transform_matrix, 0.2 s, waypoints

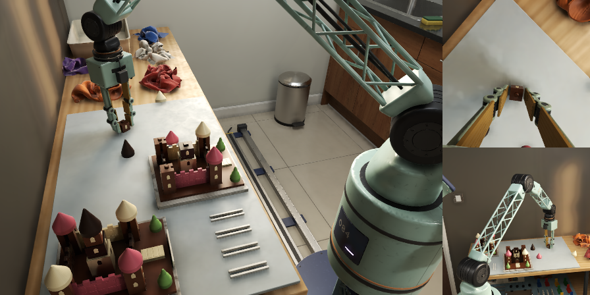R 699 -577 822, 0 0 -100, -81 -58 0, 45. Base. Camera 646 480 1454, -23 -77 -60, -96 28 0
matrix: 0.581 -0.814 -0.003 0.699 -0.814 -0.581 0.002 -0.577 -0.003 0.002 -1.000 0.822; gripper: 0.045
base: 0.000 0.000 0.000

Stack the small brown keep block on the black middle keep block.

matrix: 0.581 -0.814 -0.003 0.699 -0.814 -0.581 0.001 -0.577 -0.003 0.002 -1.000 0.822; gripper: 0.028
